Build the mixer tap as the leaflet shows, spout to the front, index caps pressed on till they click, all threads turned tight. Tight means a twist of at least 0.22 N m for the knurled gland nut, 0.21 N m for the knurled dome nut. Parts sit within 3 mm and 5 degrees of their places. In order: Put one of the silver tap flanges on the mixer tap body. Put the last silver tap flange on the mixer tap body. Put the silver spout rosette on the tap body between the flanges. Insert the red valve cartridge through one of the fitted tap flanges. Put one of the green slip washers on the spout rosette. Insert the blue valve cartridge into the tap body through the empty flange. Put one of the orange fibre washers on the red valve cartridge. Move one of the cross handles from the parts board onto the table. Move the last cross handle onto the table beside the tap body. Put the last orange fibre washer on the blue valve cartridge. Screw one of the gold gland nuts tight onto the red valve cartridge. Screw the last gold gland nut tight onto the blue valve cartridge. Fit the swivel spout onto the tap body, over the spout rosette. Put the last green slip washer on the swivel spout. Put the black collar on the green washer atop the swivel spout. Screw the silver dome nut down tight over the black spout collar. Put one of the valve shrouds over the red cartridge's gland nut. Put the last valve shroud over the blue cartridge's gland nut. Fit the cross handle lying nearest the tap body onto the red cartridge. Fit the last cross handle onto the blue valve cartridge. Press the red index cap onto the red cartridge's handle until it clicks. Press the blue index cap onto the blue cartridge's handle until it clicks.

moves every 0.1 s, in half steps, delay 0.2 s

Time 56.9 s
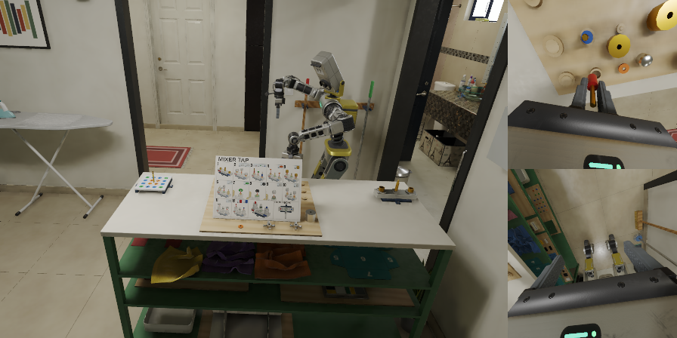C526 R548670808500600500508500600110e572624875 L565709665500600499408500540019e633632675

L582464435500468500500
L584466436500468500500
L583466437500468500500
L576468442502470499500
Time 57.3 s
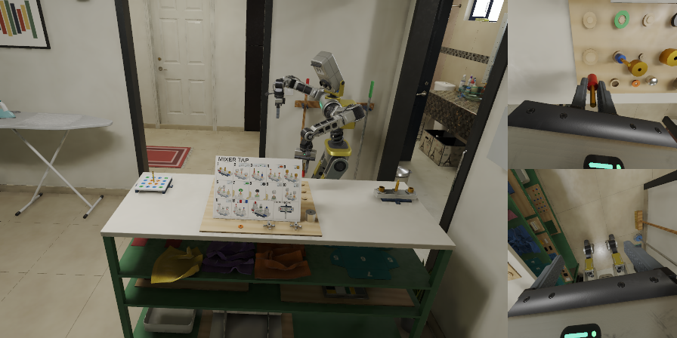C526 R548670808500600500508500600110e572624875 L580702653500600499402500520019e644620680

L565474450502474499500
L547480463499480498500
L531486475499488498500
L516494488500494500500
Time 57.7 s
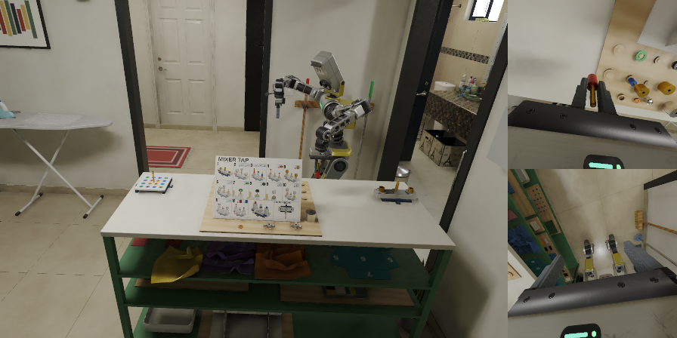C526 R548670808500600500508500600110e572624875 L596695641500600500400500499019e651617683

L506498495
hold
hold
B499500501
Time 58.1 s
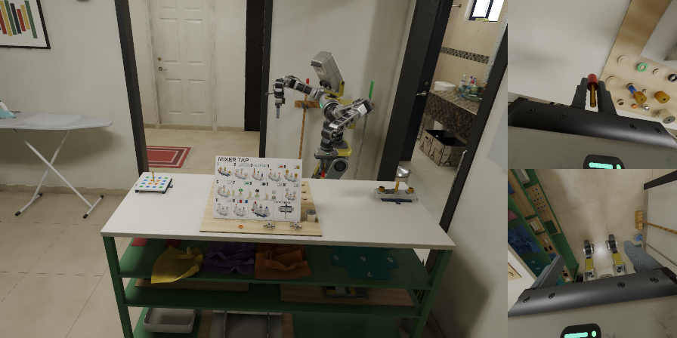C526 R548670808500600500508500600110e572624875 L599694639500600500400500494019e652617683

B495500508
B489500521
B481499536
R503498498 L505500496 B473499549
R503498498 B467498559
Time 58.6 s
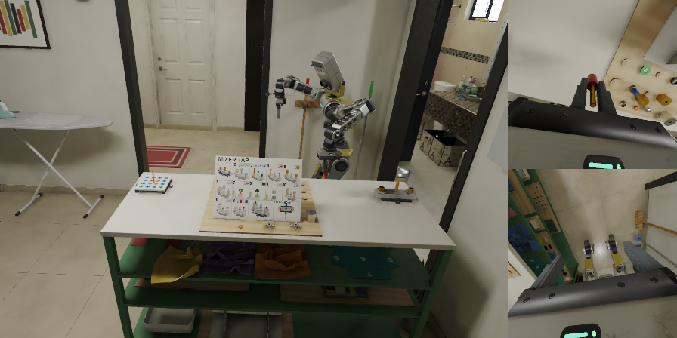C526 R552670802500600500502500600110e572624870 L613694636500600500401500489019e663617683

L504500499 B463498566
B461498571
R500500500 L501498502 B461497572
B463497569
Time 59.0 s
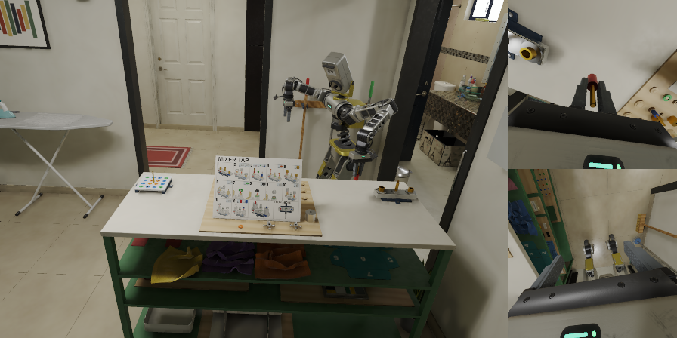C526 R570670783500600500483500598110e576624854 L662694632500600500405500469019e702617689

B466498563
B471499554
B477499542
L496500501 B484499528
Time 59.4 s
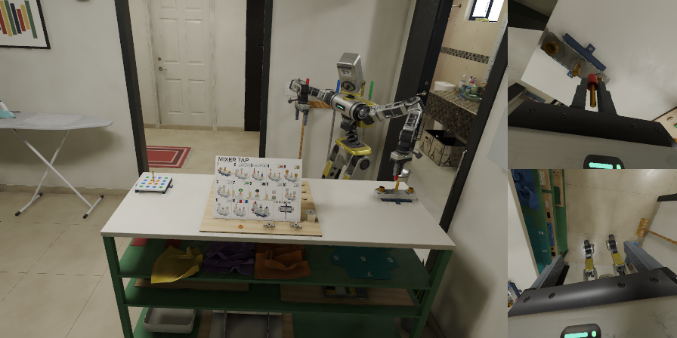C526 R588670769500600500466500594110e582624839 L706694637499600500412499453019e738617701

R497502502 B492500514
R495502504 L494500499
hold
hold
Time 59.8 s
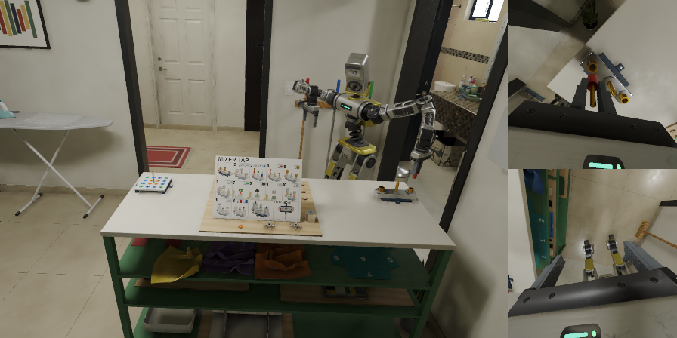C526 R597670765500600500459500591110e585624836 L724694642499600500415499447019e748617706

R503498500
hold
hold
hold
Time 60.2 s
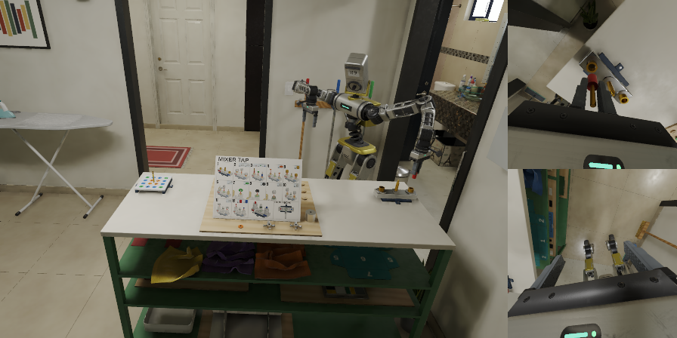C526 R596670765500600500459500591110e585624836 L723694642500600500415500447019e747617706

L501514502
L501532502
L500548500
L500552500
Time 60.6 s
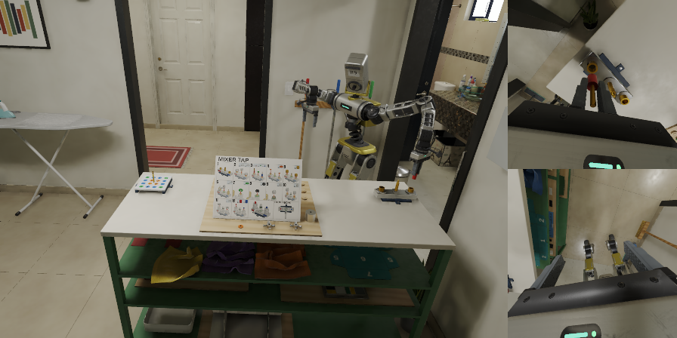C526 R596670765500600500459500591110e585624836 L723697642500600500415500447019e747618705

L500544500
L500532500
L500518500
hold
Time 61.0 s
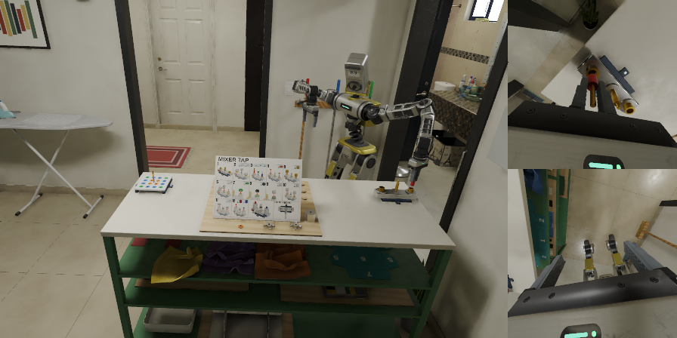C526 R596670765500600500459500591110e585624836 L723708642500600500415500447019e747621703

hold
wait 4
L500506500
L500512500
L500516500
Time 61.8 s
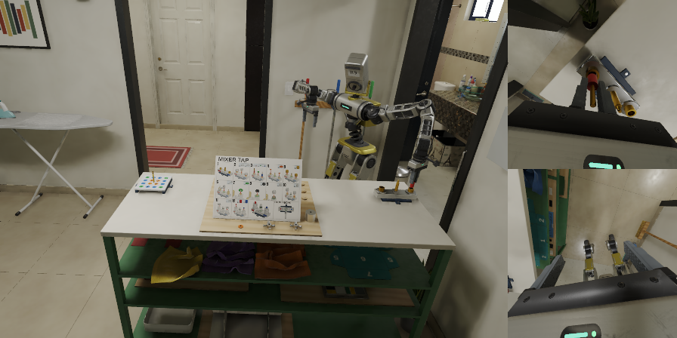C526 R596670765500600500459500591110e585624836 L723708642500600500415500447019e747621702

L500512500
L499506498
hold
hold
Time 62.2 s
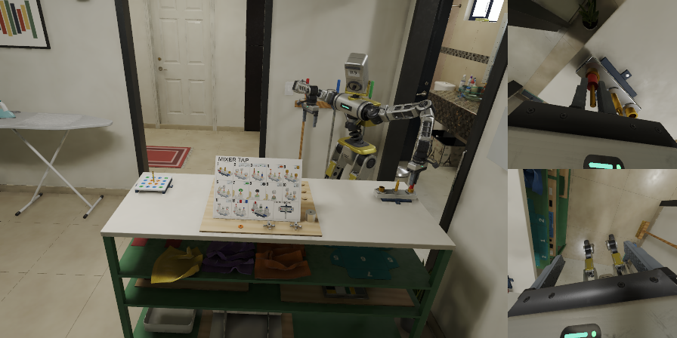C526 R596670765500600500459500591110e585624836 L723711642500600500415500447019e746622702

hold
L500512500
L500522500
L500524500
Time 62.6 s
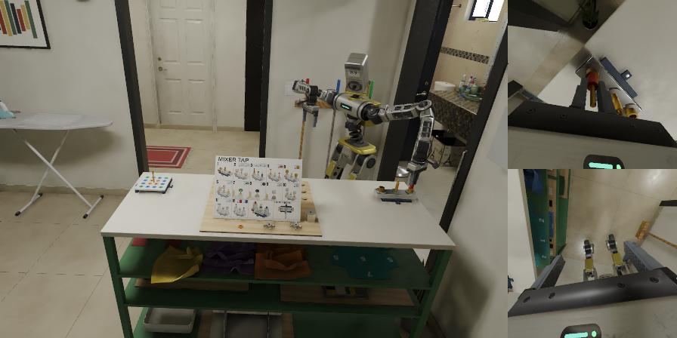C526 R596670765500600500459500591110e585624836 L723712642500600500415500447019e746623701

L500520500
L500512500
hold
hold
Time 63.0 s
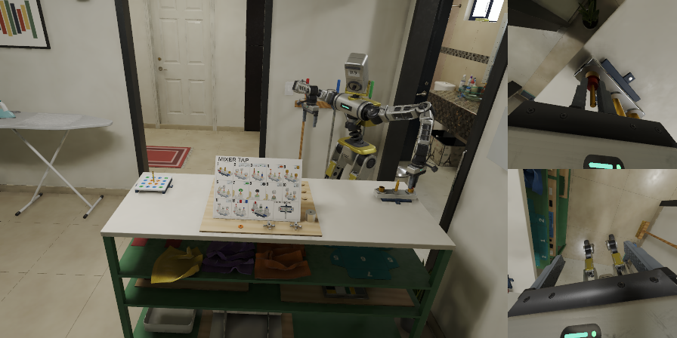C526 R596670765500600500459500591110e585624836 L723716642500600500415500447019e745625700

hold
L500500500500500500510
L500500500500500500509
hold
hold
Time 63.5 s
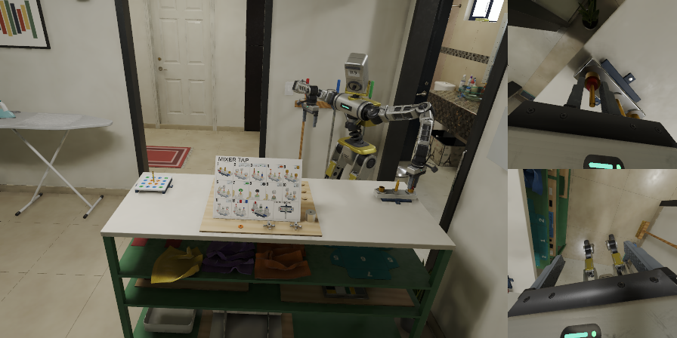C526 R596670765500600500459500591110e585624836 L723716642500600500415500447028e745625700

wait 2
L500480500500500500516
L500458500
L501436502
L501428502
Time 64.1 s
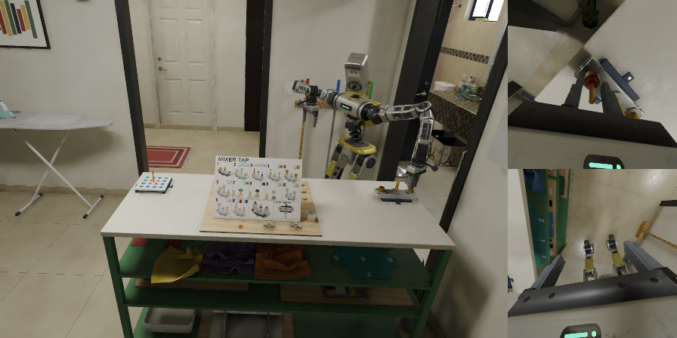C526 R596670765500600500459500591110e585624836 L723710642500600500415500447044e746623701

L500438500
L498458501
L500478500
hold
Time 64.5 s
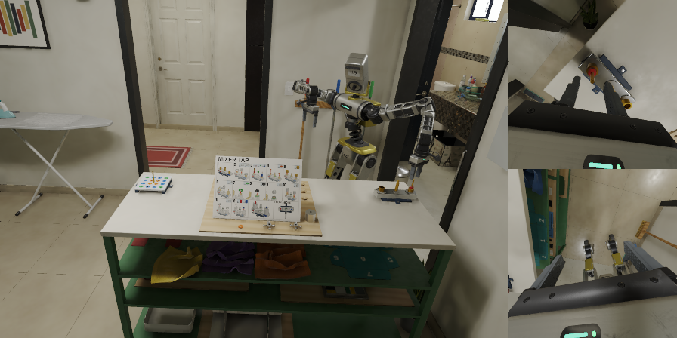C526 R596670765500600500459500591110e585624836 L723699642500600500415500447044e748618705

hold
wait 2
B501500499
B506500494
B515500484
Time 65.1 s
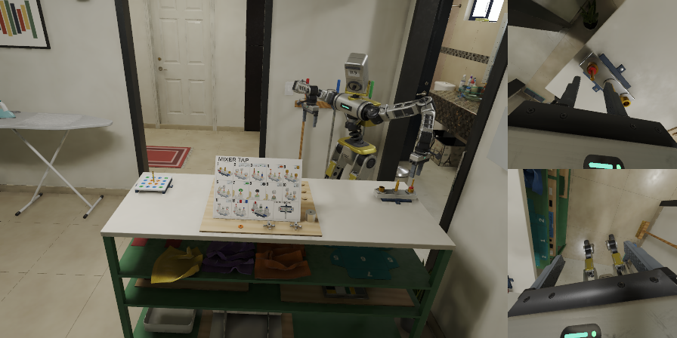C526 R596670765500600500459500591110e585624836 L723698642500600500415500447044e747618705

B526499471
L493500498 B536499459
R496502501 B545498450
L496500501 B552497442
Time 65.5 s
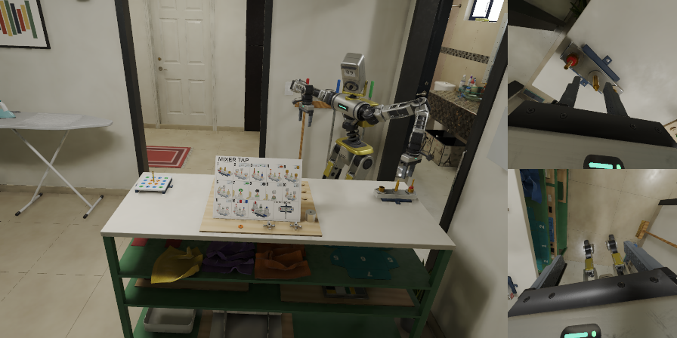C526 R581669770500600500468500595110e578624840 L694698634499600500410499456044e729618697

B558496435
R497500502 B563496429
L497500500 B566496426
B566496425
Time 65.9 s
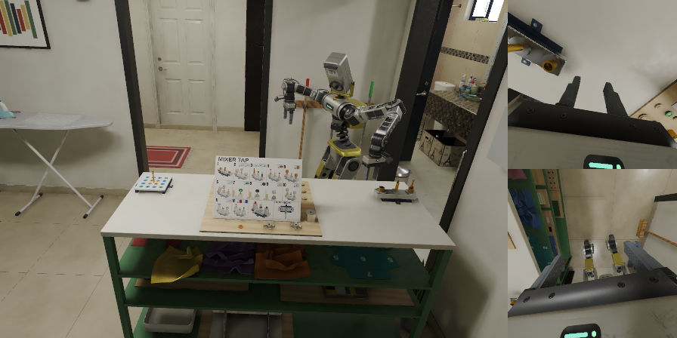C526 R554669782500600500485500599110e562624853 L642698628500600500404500472044e683618683

B565495426
B563495429
B559496434
B553497441
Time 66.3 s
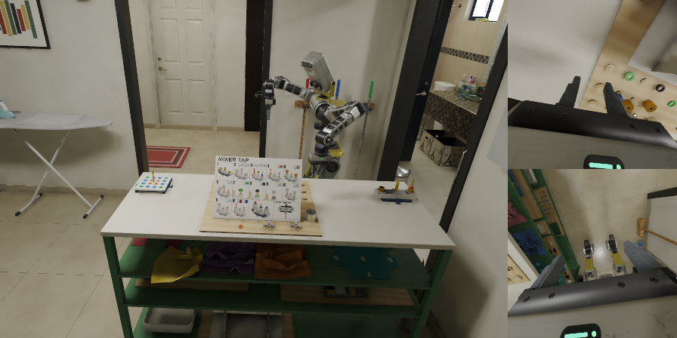C526 R520670806500600500511500599110e548624871 L567698636500600500400500497044e627618678

B545498449
L504498499 B537499458
B527499469
R503500498 B517499481
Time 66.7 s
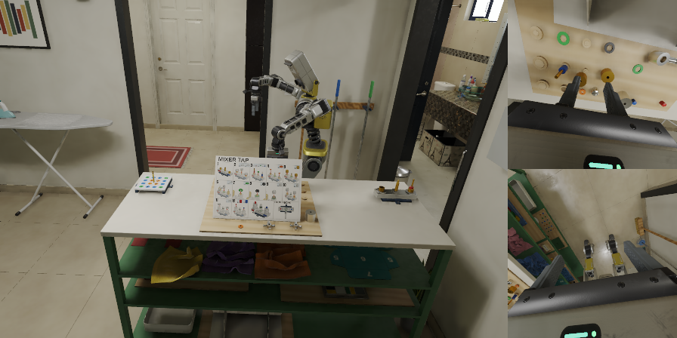C526 R504670824500600500525500597110e540624886 L525698649500600500401500512044e587618682

L504500499 B507500492
L506500498
hold
hold
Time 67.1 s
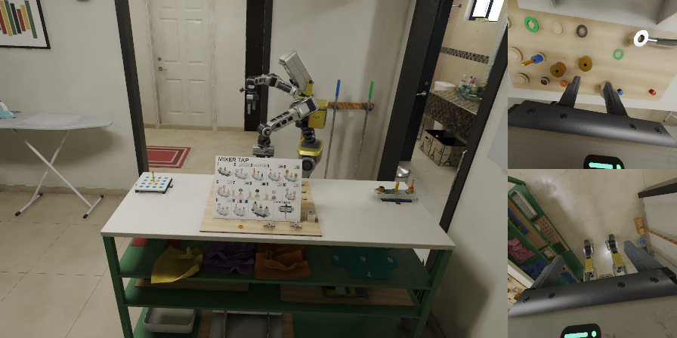C526 R502670827500600500527500596110e539624889 L519698652500600500401500514044e579618684

hold
L485510496
L470522490
L453538483
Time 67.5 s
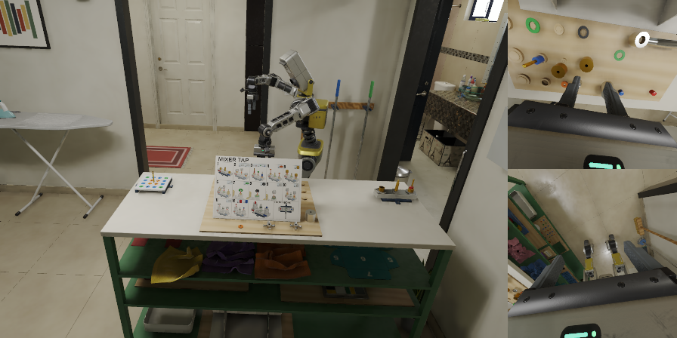C526 R502670827500600500527500596110e539624889 L519698651499600500401499514044e578619684

L441550477
L438554473
L443550473500502500500
L456540480
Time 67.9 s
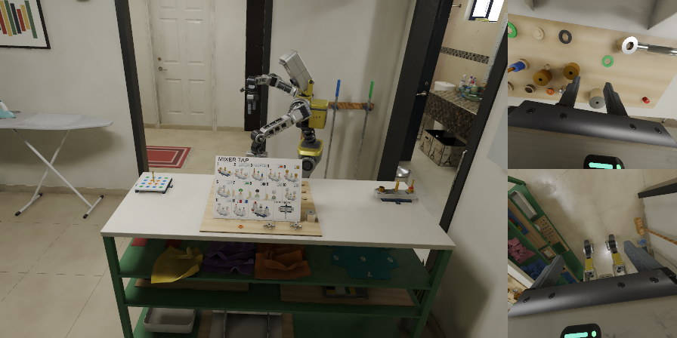C526 R502670827500600500527500596110e539624889 L505710646500600501401500514044e566629680

L472528488
L485512493
hold
hold
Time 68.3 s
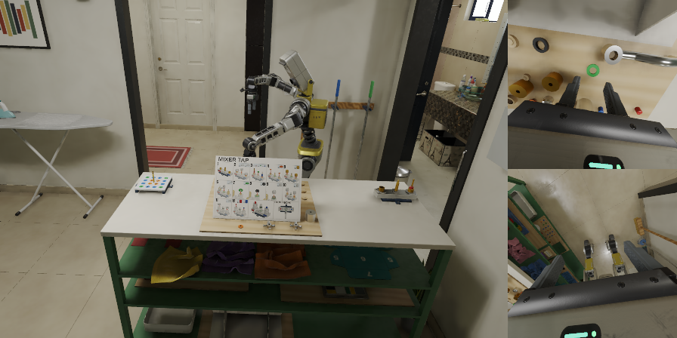C526 R502670827500600500527500596110e539624889 L500715643500600500401500515044e558638680

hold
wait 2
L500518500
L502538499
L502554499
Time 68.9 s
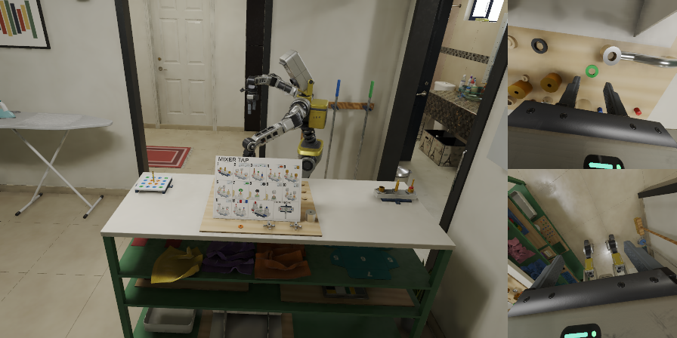C526 R502670827500600500527500596110e539624889 L500715643500600500401500515044e558638680

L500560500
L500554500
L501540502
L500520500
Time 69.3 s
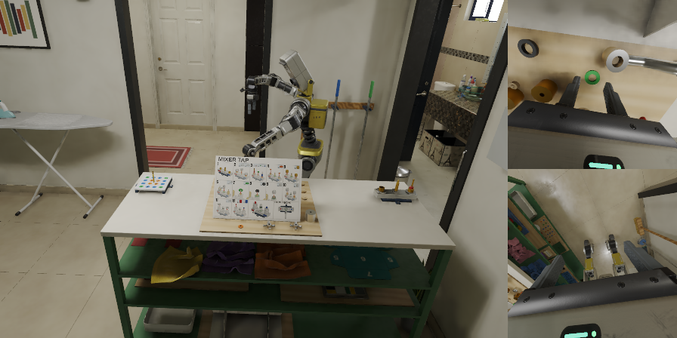C526 R502670827500600500527500596110e539624889 L500727643500600501401500515044e555643680

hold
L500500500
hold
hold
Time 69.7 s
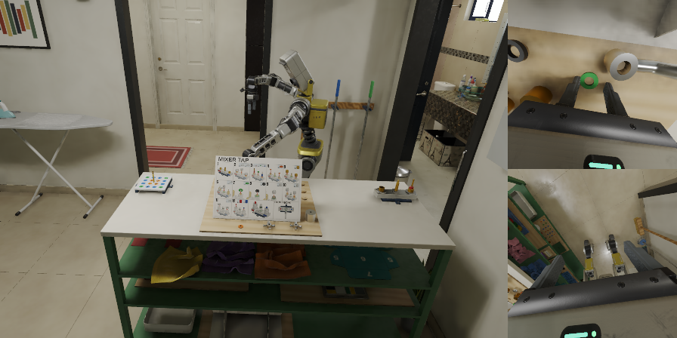C526 R502670827500600500527500596110e539624889 L500730643500600500401500515044e554644680

L500482500
L500462500
L500444500
L498438501
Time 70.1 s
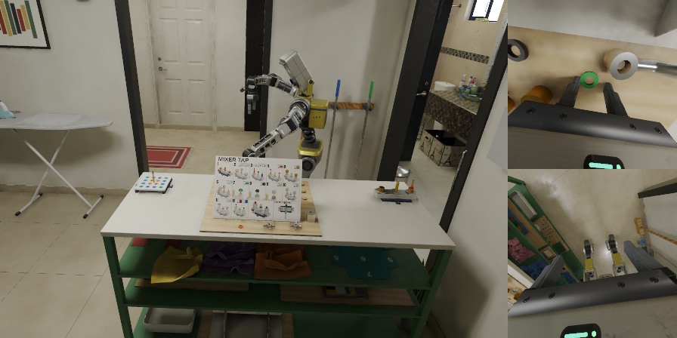C526 R502670827500600500527500596110e539624889 L500726643500600500401500515044e555642680

L497446500
L500462500
L500482500
L500494500
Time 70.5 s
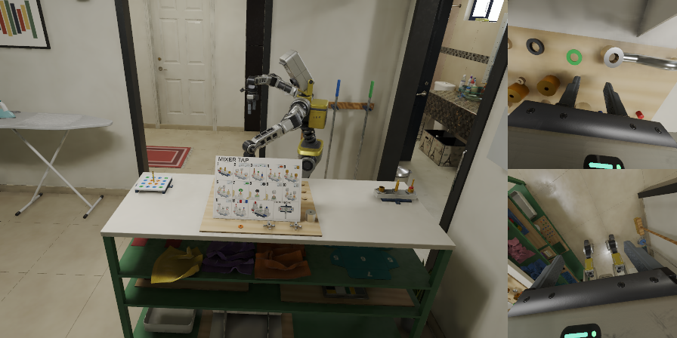C526 R502670827500600500527500596110e539624889 L500716643500600500401500515044e558638680

hold
hold
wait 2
L512494489500494500500
L528488477500486500500
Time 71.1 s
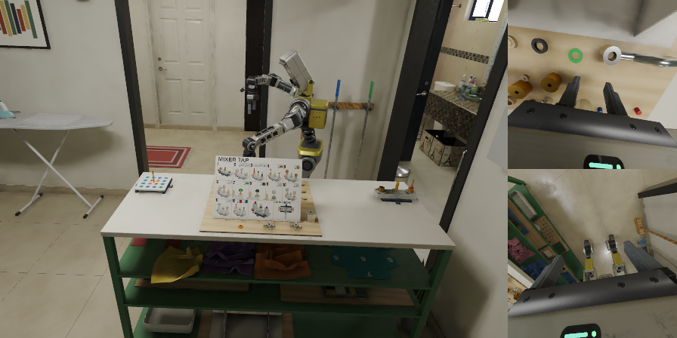C526 R502670827500600500527500596110e539624889 L500714643500600500401500514044e558638680

L542484466500478500500
L547488463500474500500
L534504472500482500500
L515518487
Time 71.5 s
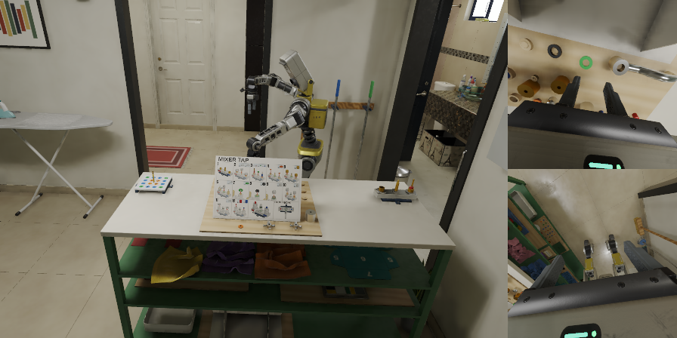C526 R502670827500600500527500596110e539624889 L508712637500600500400500500044e562634680

L505516496
L502506499
hold
hold
